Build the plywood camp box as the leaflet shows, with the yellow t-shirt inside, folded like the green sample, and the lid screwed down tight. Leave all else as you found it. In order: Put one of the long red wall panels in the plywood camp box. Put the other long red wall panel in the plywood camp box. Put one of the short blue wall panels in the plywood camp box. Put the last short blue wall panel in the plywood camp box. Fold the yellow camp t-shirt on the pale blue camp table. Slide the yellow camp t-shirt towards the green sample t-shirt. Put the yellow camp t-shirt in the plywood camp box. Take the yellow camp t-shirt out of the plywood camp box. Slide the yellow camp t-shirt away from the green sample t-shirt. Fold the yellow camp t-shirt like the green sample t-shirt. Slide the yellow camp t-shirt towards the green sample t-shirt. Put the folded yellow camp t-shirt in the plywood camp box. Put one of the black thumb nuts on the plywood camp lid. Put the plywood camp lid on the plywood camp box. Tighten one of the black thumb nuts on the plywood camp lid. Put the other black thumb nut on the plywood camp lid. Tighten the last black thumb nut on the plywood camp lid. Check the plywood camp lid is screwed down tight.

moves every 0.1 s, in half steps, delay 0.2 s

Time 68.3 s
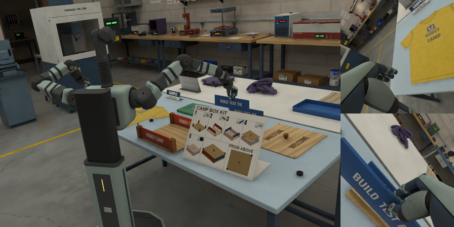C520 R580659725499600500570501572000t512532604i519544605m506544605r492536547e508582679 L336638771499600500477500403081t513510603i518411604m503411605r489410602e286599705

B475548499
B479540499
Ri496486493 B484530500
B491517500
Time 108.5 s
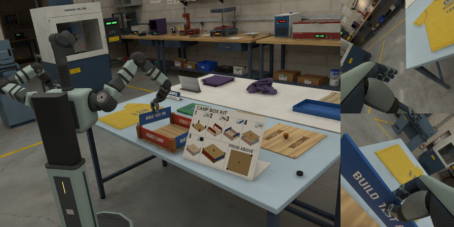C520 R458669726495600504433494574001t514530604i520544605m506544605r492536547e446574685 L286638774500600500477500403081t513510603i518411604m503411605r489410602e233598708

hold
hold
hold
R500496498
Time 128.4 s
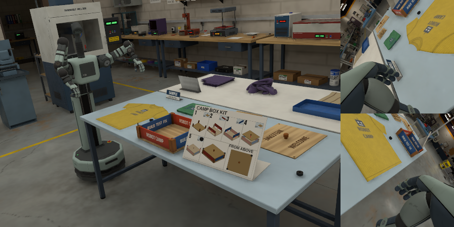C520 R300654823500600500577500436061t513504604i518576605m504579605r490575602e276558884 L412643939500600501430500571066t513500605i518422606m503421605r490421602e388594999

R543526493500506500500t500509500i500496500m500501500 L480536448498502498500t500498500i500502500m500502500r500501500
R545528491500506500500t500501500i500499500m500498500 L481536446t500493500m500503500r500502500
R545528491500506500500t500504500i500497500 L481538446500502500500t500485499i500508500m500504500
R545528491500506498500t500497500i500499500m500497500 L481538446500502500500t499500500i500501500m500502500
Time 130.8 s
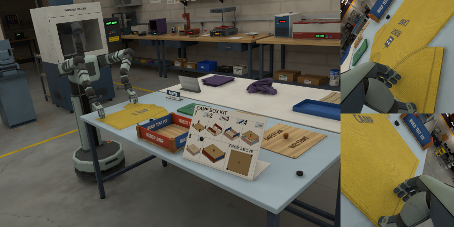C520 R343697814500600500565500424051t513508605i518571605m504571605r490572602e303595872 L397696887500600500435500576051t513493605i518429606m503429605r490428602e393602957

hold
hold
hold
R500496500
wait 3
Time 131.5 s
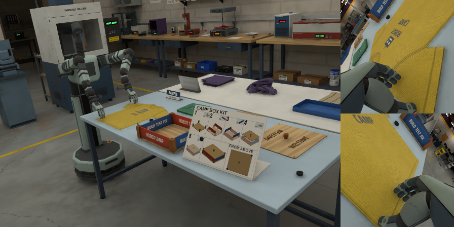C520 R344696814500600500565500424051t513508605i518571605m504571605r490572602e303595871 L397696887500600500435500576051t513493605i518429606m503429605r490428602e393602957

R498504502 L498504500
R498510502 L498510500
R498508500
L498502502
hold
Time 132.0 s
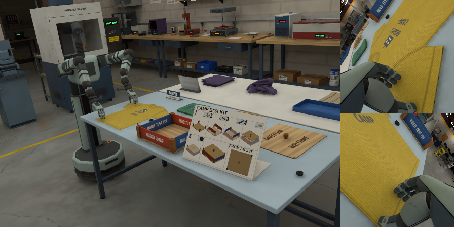C520 R344698814500600500565500424051t513508605i518571605m504571605r490572602e303596871 L397698887500600500435500576051t513493605i518429606m503429605r490428602e393603957

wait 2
L498498500
R498500502 L498500500
R498502502 L498502500
R498502502
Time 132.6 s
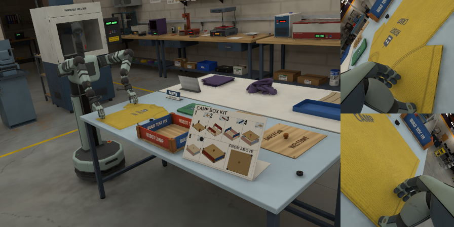C520 R343698813500600500565500424051t513508605i518571605m504571605r490572602e303596871 L397698887500600500435500576051t513493605i518429606m503429605r490428602e393603957

hold
hold
R498502500 L498502502
R498504500 L498504502
L498502500
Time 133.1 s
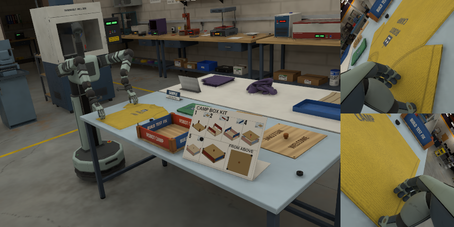C520 R344698814500600500565500424051t513508605i518571605m504571605r490572602e303597871 L397698887500600500435500576051t513493605i518429606m503429605r490428602e393603956

hold
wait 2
R498500502 L498500502
R498504502 L498502502
hold
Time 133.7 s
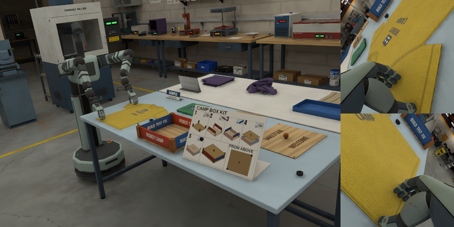C520 R344699813500600500565500424051t513508605i518571605m504571605r490572602e303597871 L397699887500600500435500576051t513493605i518429606m503429605r490428602e393604956

L498502500
hold
hold
R498504500 L498502502
Ri500501500 L498504502i500501500
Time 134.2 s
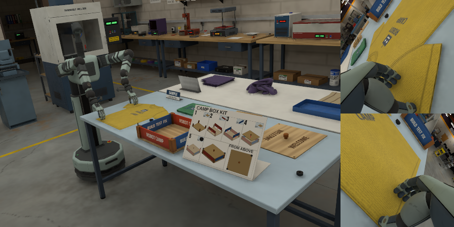C520 R344700814500600500565500424051t513508605i518571605m504571605r490572602e303598871 L397700887500600499435501576051t513493605i518429606m503429605r490428602e393604956

R496504502 L498506502
hold
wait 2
R500504500t500503500i500497500m500497500r500497500 L500504500t500497500i500503500m500503500r500503500
R502504498t500505500i500495500m500495500r500495500 L502504498t500495500i500505500m500505500r500505500
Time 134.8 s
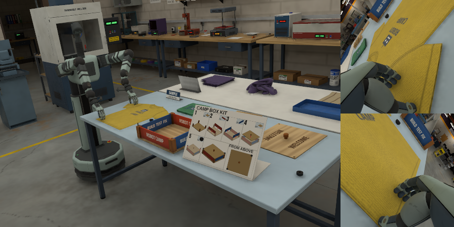C520 R343700814501600500565499424051t512508605i518571605m504571605r490572602e303598871 L397700887500600499435501576051t513493605i518429605m503429605r490428602e393604956

R502504496i500495500r500495500 L502504498r500505500
R502504498t500505500i500495500m500495500r500495500 L502504498t500496500i500505500m500505500r500505500
R500504498t500504500i500495500m500495500r500495500 Lt500496500i500505500m500504500r500505500
R500504498t500504500i500495500r500495500 L500504500t500496500i500505500m500504500r500505500
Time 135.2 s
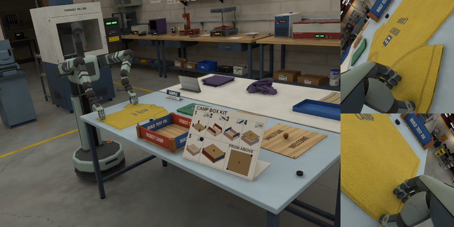C520 R344700813500600500565499424043t513511605i518567605m504567605r490567602e303598870 L397700886500600499435501576043t513489605i517433605m503433605r490433602e393604956

R500504498t500504500i500495500m500496500r500495500 L502504498t500496500i500505500m500504501r500505500
R502504498t500504500i500495500m500496500r500495500 L502504498t500496500i500505500m500504501r500505500
R502504498t500504500i500495500m500496500r500495500 L500504498t500495500i500505500m500504500r500505500
R502504498t500505500i500495500m500496500r500495500 L502504498t500495500i500505500m500505500r500505500
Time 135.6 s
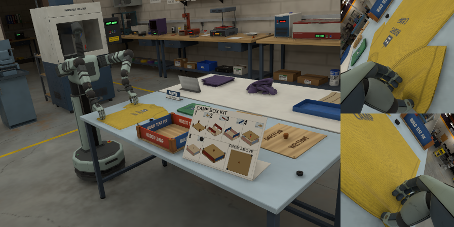C520 R345700812500600500565499424034t513515605i518562605m504562605r490561602e303599870 L398700885500600499435501576034t513485605i517438605m503439605r490439602e393604955

R500504498t500505500i500495500m500496501r500495500 L502504498t500495500i500506500m500505500r500505500
R500504498t500505500i500495500m500496501r500494500 Lt500495500i500506500m500505500r500505500
R502504498t500505500i500495500m500495500r500494500 L500504500t500495500i500506500m500505500r500505500
R502504498t500505500i500495500m500495500r500494500 L502504498t500495500i500506500m500505500r500505500
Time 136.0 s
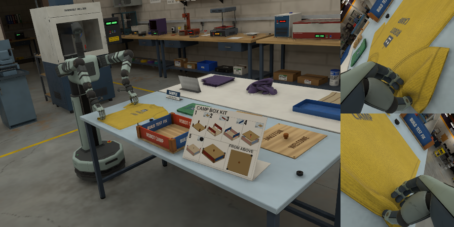C520 R346700811500600500565500424024t513520605i517557605m504557605r490555602e303600870 L399700884500600499435501576024t513480605i517444606m503444605r490445602e392604955

R502504498t500505500i500495500m500495500r500494500 L502504498t500495500i500506500m500505500r500505500
R500504498t500505500i500495500m500495500r500494500 L500504498t500494500i500506500m500505500r500505500
R500504498t500506500i500494500m500495500r500494500 L500504498t500494500i500507500m500505500r500505500
R500504498t500506500i500494500m500495500r500494500 L500504498t500494500i500507500m500505500r500505500
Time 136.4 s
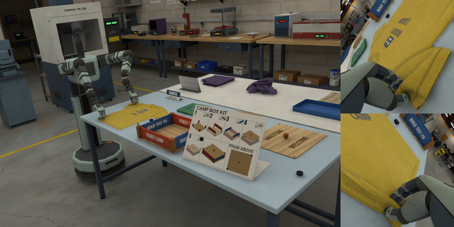C520 R347699810500600500565500424013t513525605i517551606m504551605r490548603e303600869 L400699883500600499435501576012t513475605i517450606m504450605r490451602e392605954

R500504500t500506500i500494500m500495500r500494499 L500504500t500494500i500507499m500505500r500506500
Rt500506499i500494499m500495500r500495499 Lt500493500i500507498m500505500r500506500
Rt499507499i500493498m500495500 Lt500492499m500505500r500505500
Ri500493498m500494500 Lt500497499m500506500
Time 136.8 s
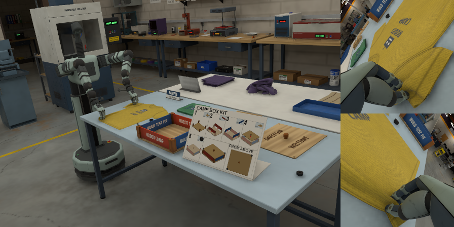C520 R347699809500600500565500424003t513530605i518545606m504546606r489540602e303601869 L400699883500600499435501576002t513470606i518457606m503456606r490458603e392605954

Rt500504499i500498499m500494499 Lt500489497i499506498m500503499
Rt500509497i499496498m500497498 Lt501480493i499510496m500504497
Rt501519494i499491497m500495497 Lt502472489i498514494m501505496
Rt502527490i499487495m501493496 Lt503472488i498515493m501506496
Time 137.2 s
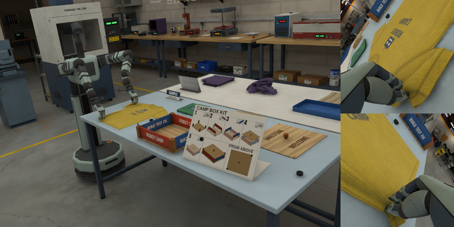C520 R347699809500600500565500424001t513529606i518543606m503542606r489538602e303601869 L400699883500600499435501576000t513470606i518458606m503459606r490462603e392605954

Rt503529488i499486494 Lm501507496
hold
Ri502485494
hold
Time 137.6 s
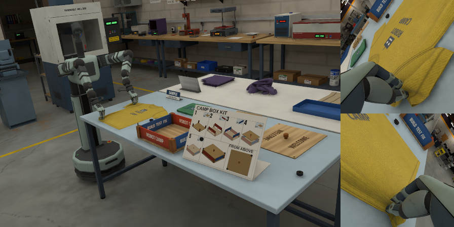C520 R347699810500600500565500424000t511530606i514543606m505542606r489538602e303601869 L400699883500600500435500576000t512468606i517457606m504457606r490462603e392605954

hold
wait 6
Rm499492496
hold
hold
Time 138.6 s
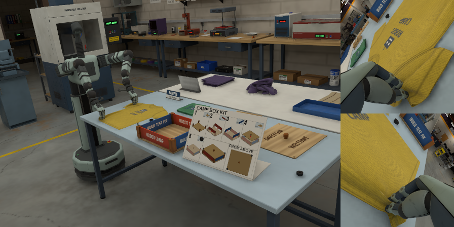C520 R347699809500600500565500424000t513531606i519542605m505542606r489538602e303601869 L400699883500600500435500576000t512468606i517457606m504457606r490462603e392605954

R496498502 L498494502
R495490505 L498482502e503496506
R493478507 L498466502
R491468511 L497454504502500500500
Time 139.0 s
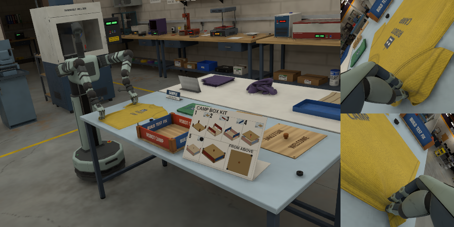C520 R347699810500600500565500424000t512531606i519542605m503541605r489538602e303601869 L400699883500600500435500576000t512468606i517457606m504457606r490462603e392604954

R488466514 L495448505
R486468516500502500500 L495450505
R484472518 L495450505
R482474520 L495452505
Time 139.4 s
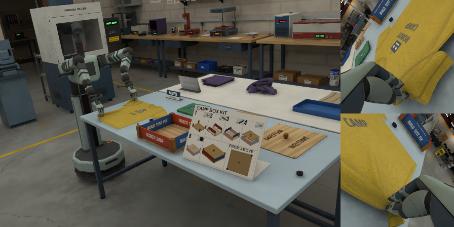C520 R345693812500600500565500424000t512531606i519542605m503541605r489538602e302595871 L400689883500600501435500576000t512468606i517457606m504457606r490462603e392599956

R480474520 L495450505
R480474520 L493450507
R479474523 L493450505
R479474523e489472511 L495452505
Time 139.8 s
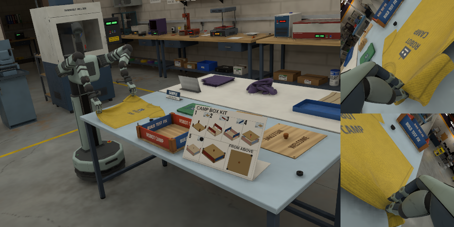C520 R342688816500600500565500424000t512531606i519542605m503541605r489538602e301588874 L399679884500600501435500576000t512468606i517457606m504457606r490462603e391592959

R481474522e480470504 L495452507
R481476522e482472504 L495452507
R482480518500498502500e489480507 L493460505
R488486514 L495472505
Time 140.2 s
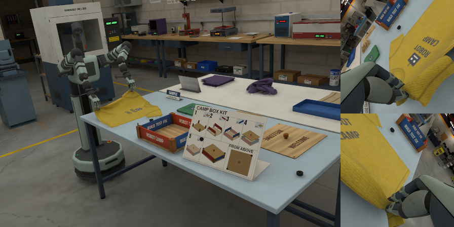C520 R337682821500600500565500424000t512531606i519542605m503541605r489538602e299581877 L398669885500600501435500576000t512468606i517457606m504457606r490462603e389586963

R493492507500500500500 L496486502
hold
R498500500
hold
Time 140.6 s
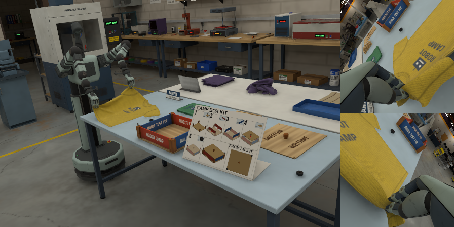C520 R335680823500600500565500424000t512531606i519542605m503541605r489538602e297577879 L397664886500600501435499576000t512468606i517457606m504457606r490462603e388583965

L498498502
R498498502
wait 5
Re483498480
Re463494458
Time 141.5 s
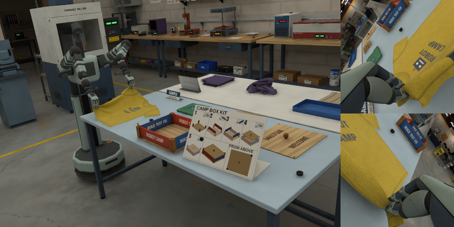C520 R336680823500600500565500424000t512531606i519542605m503541605r489538602e297577879 L397664886500600501435499576000t512468606i517457606m504457606r490462603e388583965

Re450496450
Re447502448
R498498500e447508448
Re447514448
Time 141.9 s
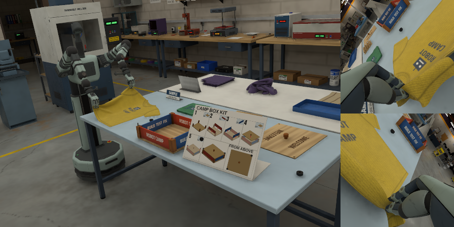C520 R336680823500600500565500424000t512531606i519542605m503541605r489538602e290575872 L397664886500600501435499576000t512468606i517457606m504457606r490462603e388583965

R498498502e448522450
R498496502e450528454
Re454532455
Re457538457
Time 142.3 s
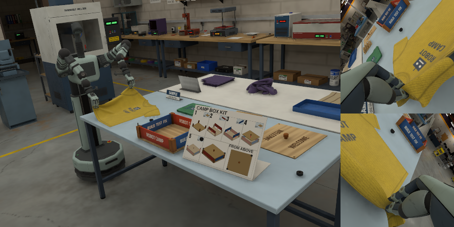C520 R336680823500600500565500424000t512531606i519542605m503541605r489538602e278578862 L397664886500600501435499576000t512468606i517457606m504457606r490462603e388583965

R498498500e461542460
Re463546464
Re466548468
R497492504 L498492502
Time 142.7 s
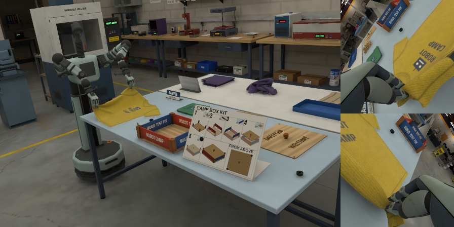C520 R335680823500600500565501424000t512531606i519542605m503541605r489538602e268585852 L397664886500600501435499576000t512468606i517457606m504457606r490462603e388583965

R493480507 L497478504e501498506
R490464513 L495460509
R486454520 L493446511
R484446520 L491438511
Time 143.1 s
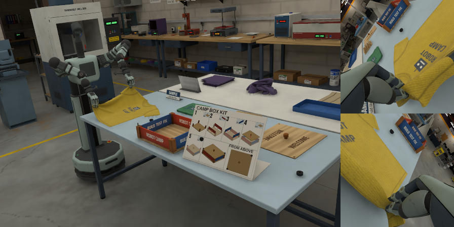C520 R335678823500600500565500424000t512531606i519542605m503541605r489538602e262589849 L397662886500600501435499576000t512468606i517457606m504457606r490462603e388582965

R482446520 L489436511
R484446518 L491436509
R484446518498500500500 L493438509
R484446520 L493438509
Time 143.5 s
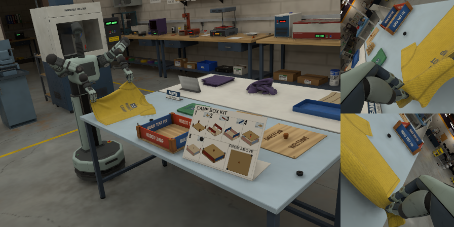C520 R332668827500600501565500424000t512531606i519542605m503541605r489538602e257583851 L396649888500600501435500576000t512468606i517457606m504457606r490462603e385576970

R484446520e475478513 L491438511
R484446518 L491436511
R486444516 L493436509
R490442513 L493436507498500500500
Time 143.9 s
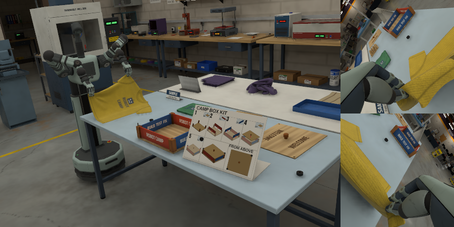C520 R329656831500600500565500424000t512531606i519542605m503541605r489538602e252576855 L394636890500600501435500576000t512468606i517457606m504457606r490462603e382570974

R491440511 L495436507e487484508
R493438509 L495436507e484484504
R493438507e486486514 L495438509e480482502
R493438507e487490512 L495438507e478480501
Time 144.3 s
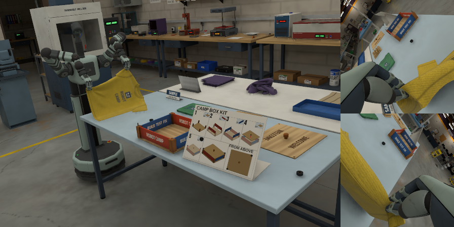C520 R326644834500600500565500424000t512531606i519542605m503541605r489538602e247571859 L393622891500600500435500576000t512468606i517457606m504457606r490462603e378566977

R495436507 L495436505e475480497
R495436507 L495436507e475480495
R495438507 L495438507
R495436507 L495436507
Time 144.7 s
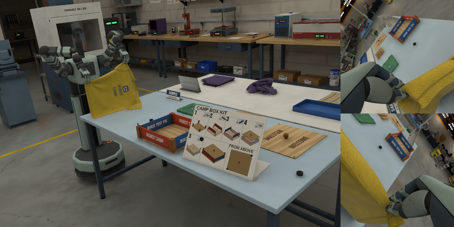C520 R325631835500600500565500424000t512531606i519542605m503541605r489538602e244568862 L392609892500600500435500576000t512468606i517457606m504457606r490462603e373561978

R495436507 L495438507
R495438507 L495438507
R497438506 L495438507
R495438507 L495436507e454478485
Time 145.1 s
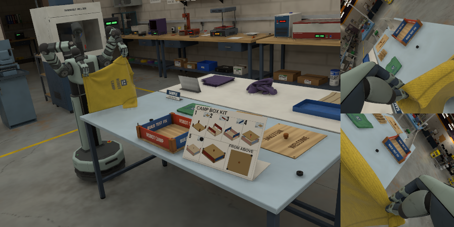C520 R324617836500600500565500424000t512531606i519542605m503541605r489538602e242563867 L391595893500600500435500576000t512468606i517457606m504457606r490462603e367557977

R495438507 L495436507
R495446507 L495444507
R497458506 L497458506
R498474504 L498474504
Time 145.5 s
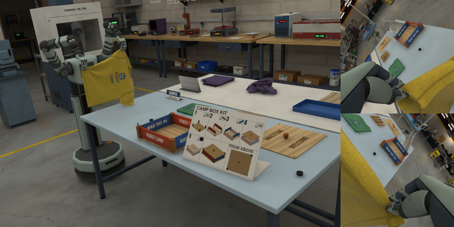C520 R324604837500600500565500424000t512531606i519542605m503541605r489538602e243559872 L390582894500600500435500576000t512468606i517457606m504457606r490462603e358552974

hold
L500498502
hold
hold
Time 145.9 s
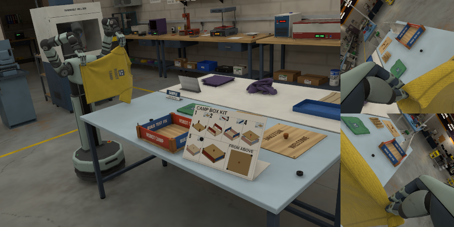C520 R323598837500600500565500424000t512531606i519542605m503541605r489538602e243557875 L390576894500600500435500576000t512468606i517457606m504457606r490462603e353551971

R498498502
L498498504
hold
L501500506
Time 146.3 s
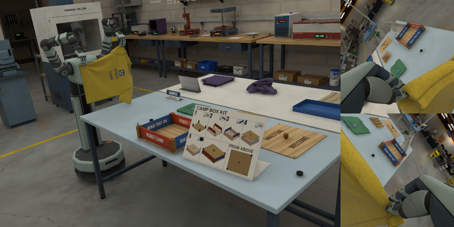C520 R323598837500600500565500424000t512531606i519542605m503541605r489538602e243557875 L390576894500600500435500576000t512468606i517457606m504457606r490462603e353551971

hold
hold
hold
hold
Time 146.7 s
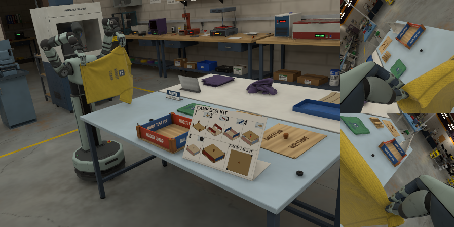C520 R323598837500600500565500424000t512531606i519542605m503541605r489538602e243557875 L390576895500600500435500576000t512468606i517457606m504457606r490462603e354551972

hold
hold
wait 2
R498492502e503498494 L498492504e496492500
R498478502e503482494 L498478504e496478500
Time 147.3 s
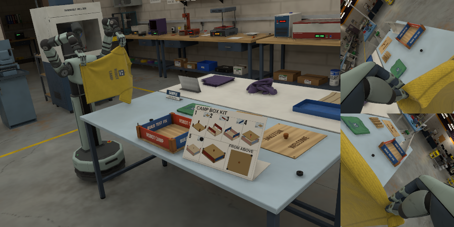C520 R323598837500600500565500424000t512531606i519542605m503541605r489538602e243557875 L390576895500600500435500576000t512468606i517457606m504457606r490462603e354551972

R498462502e504466498 L498460502e498464496
R498450504e504456502 L498450502e497458492
R498446504e506454503 L498448504e495458491
R498452504e504458502 L498452504e497460492
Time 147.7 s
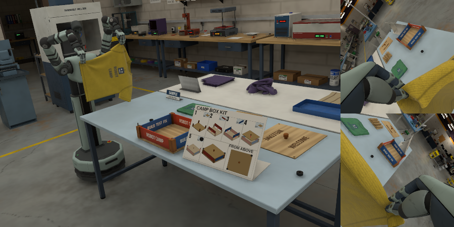C520 R323592837500600500565500424000t512531606i519542605m503541605r489538602e244553875 L390570895500600500435500576000t512468606i517457606m504457606r490462603e353547972

R498464502e502462496 L498462502e504460500
R498482502e501474492 L500482502e511472505
R500494502e502490496
hold
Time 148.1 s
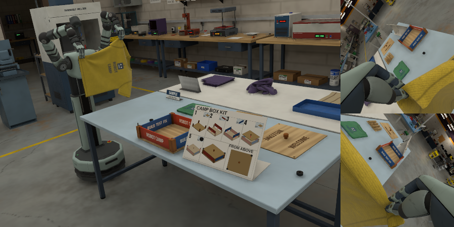C520 R323583837500600500565500424000t512531606i519542605m503541605r489538602e244544875 L390561895500600500435500576000t512468606i517457606m504457606r490462603e352537971

L498498502
hold
hold
hold
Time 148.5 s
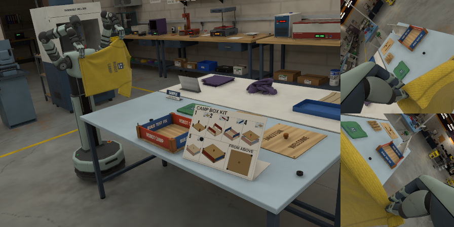C520 R323583837500600500565500424000t512531606i519542605m503541605r489538602e244542875 L390561895500600500435500576000t512468606i517457606m504457606r490462603e353536972

hold
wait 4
B500500498
B500500492
B500500489
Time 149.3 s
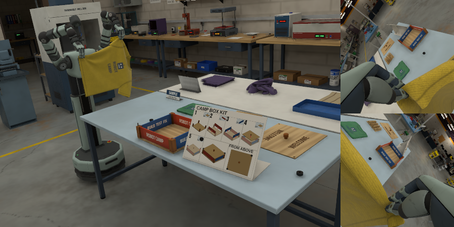C520 R323583837500600500565500424000t512531606i519542605m503541605r489538602e244542875 L390561895500600500435500576000t512468606i517457606m504457606r490462603e353536972

B499500493
B492500499
B480500501
B465500500
